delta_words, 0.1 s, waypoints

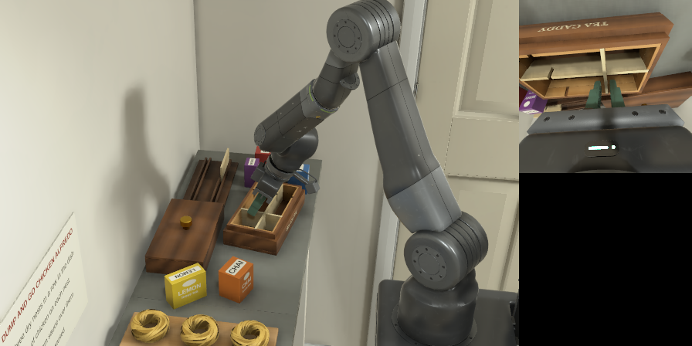R -7 987 1452, -42 90 14, -32 0 -95, 15. Base. Camera 1051, 0 52 85, 100 0 0

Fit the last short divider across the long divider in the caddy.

R left 10 up 43 away 27 ccw 13 tipright 3 B500500500
